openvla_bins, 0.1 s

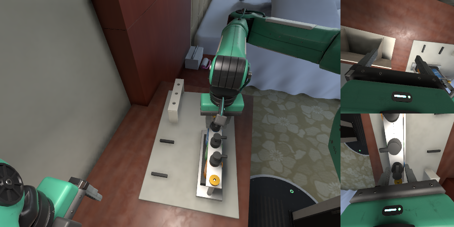R 150 35 552, 8 62 78, -99 -2 12, 42. L -164 210 300, 8 63 77, 26 -76 59, 110. Camera 1414, -7 -63 -78

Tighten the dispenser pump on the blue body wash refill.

127 121 120 126 119 117 98 128 128 128 128 128 128 255
